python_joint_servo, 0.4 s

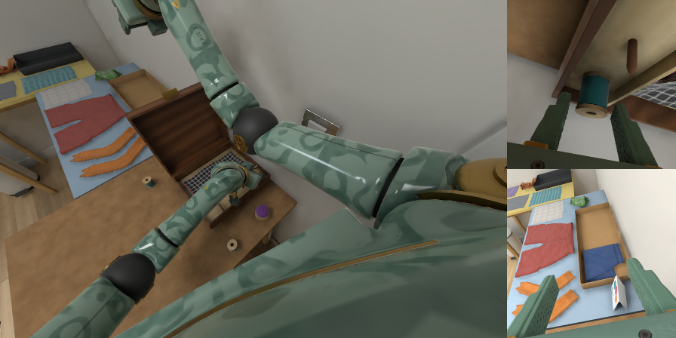R joints 72 -16 -8 69 152 90 -24, 716 -26 477, 84 25 -48, 28 -96 0, 73. L joints 39 -6 -66 74 41 -61 23, 435 -198 66, 33 -58 -74, 87 50 0, 44. Torso joints 393. Base. Camera 112 -32 619, 51 -25 -82, -45 -89 0
right.servo_j([1.254, -0.285, -0.144, 1.206, 2.660, 1.576, -0.427])
right.gripper.move(0.073)
left.servo_j([0.677, -0.113, -1.160, 1.291, 0.707, -1.063, 0.398])
left.gripper.move(0.044)
torso.move(0.393)
base.move(0.000, 0.000, 0.000)

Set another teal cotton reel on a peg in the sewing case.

left.servo_j([0.681, -0.086, -1.135, 1.409, 0.742, -1.178, 0.453])
